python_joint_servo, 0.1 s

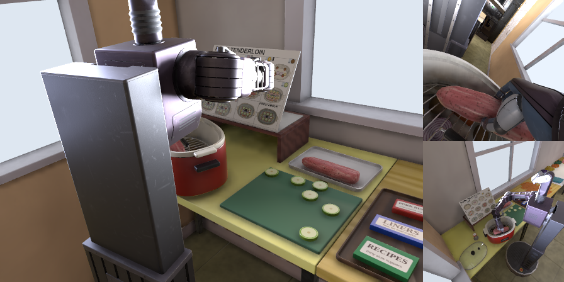R joints 75 -3 -95 92 107 -65 -60, 275 185 172, -1 0 -100, -85 52 1, 20, tips 13 17 104, 12 62 105, 6 37 53, -8 36 47, -18 35 43. Torso joints 801. Base. Camera -515 -519 628, 75 50 -43, 52 -85 -8
arm.servo_j([1.318, -0.057, -1.658, 1.606, 1.875, -1.142, -1.049])
arm.gripper.move(0.020)
arm.move_thumb(0.013, 0.017, 0.104)
arm.move_index(0.012, 0.062, 0.105)
arm.move_middle(0.006, 0.037, 0.053)
arm.move_ring(-0.008, 0.036, 0.047)
arm.move_little(-0.018, 0.035, 0.043)
torso.move(0.801)
base.move(0.000, 0.000, 0.000)

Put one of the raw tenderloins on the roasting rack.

arm.servo_j([1.308, -0.058, -1.657, 1.608, 1.854, -1.141, -1.040])
arm.gripper.move(0.005)
arm.move_thumb(0.013, 0.025, 0.103)
arm.move_index(0.013, 0.052, 0.103)
